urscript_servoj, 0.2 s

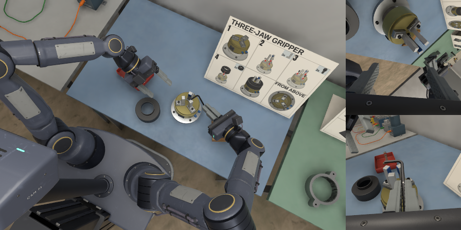R joints 63 15 31 116 52 65 52, 409 -234 1056, 41 85 -32, 89 -45 -7, 4. L joints -12 19 13 109 31 47 40, 386 -49 1094, -2 -75 -67, 60 -54 58, 80. Torso joints 520. Base. Camera 120 -241 1915, 23 12 -96, 46 -89 0
servoj([1.1006, 0.2668, 0.5389, 2.0273, 0.9030, 1.1424, 0.9076]) # right
rq_move(245) # right
servoj([-0.2049, 0.3294, 0.2275, 1.8943, 0.5418, 0.8158, 0.7020]) # left
rq_move(69) # left
set_torso([0.520])
set_base([0.000, 0.000, 0.0000])

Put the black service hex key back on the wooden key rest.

servoj([1.1190, 0.2250, 0.4624, 2.0784, 0.8714, 0.9724, 0.9431]) # right
rq_move(255) # right
servoj([-0.1826, 0.2617, 0.1681, 2.0721, 0.6334, 0.7065, 0.8954]) # left
set_base([0.000, 0.000, -0.0002])
